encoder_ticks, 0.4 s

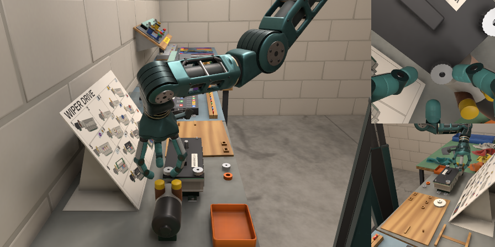R joints -53 39 51 -37 -103 -74, 417 349 957, -1 0 -100, -54 84 1, 44, tips 0 -29 153, 28 16 154, -25 15 153. Torso joints 832. Base. Camera 125 873 1329, 36 -85 -39, -92 -39 -2
1440,2494,2626,1621,875,1206,44,0,-29,153,28,16,154,-25,15,153,832,0,0,2048

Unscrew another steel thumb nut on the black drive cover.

1447,2381,2829,1625,1101,782,29,0,-29,153,21,13,151,-26,14,152,832,0,0,2048
